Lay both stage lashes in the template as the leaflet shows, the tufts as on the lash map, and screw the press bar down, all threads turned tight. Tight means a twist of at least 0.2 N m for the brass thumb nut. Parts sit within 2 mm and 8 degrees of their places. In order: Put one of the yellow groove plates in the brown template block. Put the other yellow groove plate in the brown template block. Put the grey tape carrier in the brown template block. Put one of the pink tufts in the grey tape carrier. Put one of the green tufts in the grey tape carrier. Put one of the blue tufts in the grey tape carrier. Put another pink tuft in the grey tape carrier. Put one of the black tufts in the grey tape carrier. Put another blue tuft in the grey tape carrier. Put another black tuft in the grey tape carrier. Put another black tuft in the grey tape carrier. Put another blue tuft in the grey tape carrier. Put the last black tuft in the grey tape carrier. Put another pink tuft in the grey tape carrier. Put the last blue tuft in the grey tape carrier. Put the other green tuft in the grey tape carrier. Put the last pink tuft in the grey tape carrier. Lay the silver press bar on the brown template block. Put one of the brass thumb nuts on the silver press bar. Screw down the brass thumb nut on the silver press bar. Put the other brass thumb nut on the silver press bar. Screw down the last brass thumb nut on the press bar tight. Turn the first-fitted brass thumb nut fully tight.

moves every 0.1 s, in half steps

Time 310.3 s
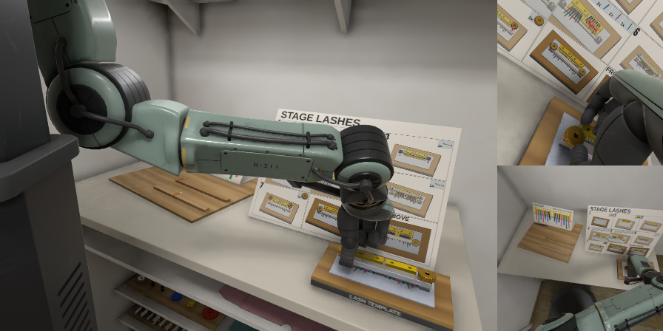C519 R549588375501600502556498583017t519531629i523581631m508552590r487549579e452516350

R469500538
R485500542t504502499
R479500494t502502499
R465502442
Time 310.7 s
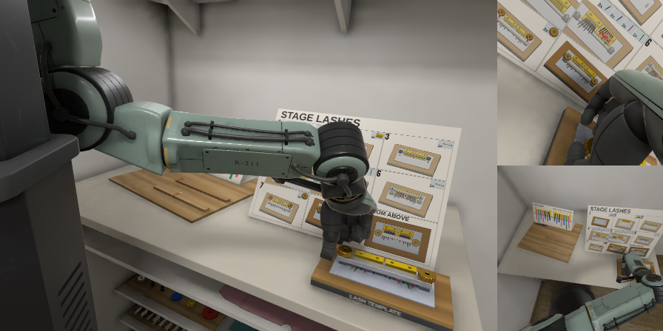C519 R543588377501600501556498583016t524532629i523581631m508552590r487549579e446518351

R485500450t499500500
R516498486
R535498493
R540500482
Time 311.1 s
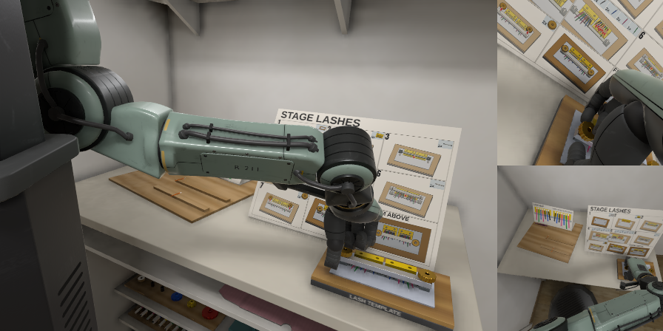C519 R546588373501600502556498583017t523532629i523584631m508552590r487549579e447517350

R528500467i499497499
R513500466
R524498510i500496498
R539498556i500498499
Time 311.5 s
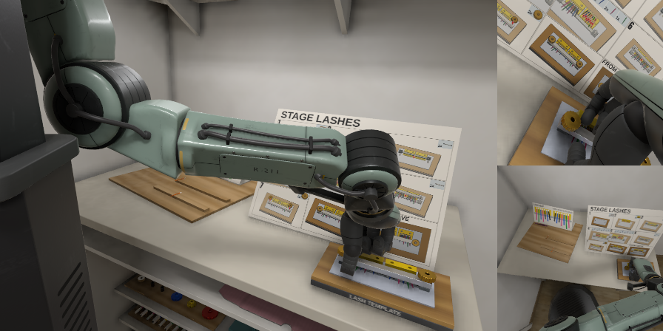C519 R552588372501600502557497582016t522532629i523580630m508552590r487549579e453516349

R517498545
R483502511i500501501
R463500506
R457500518
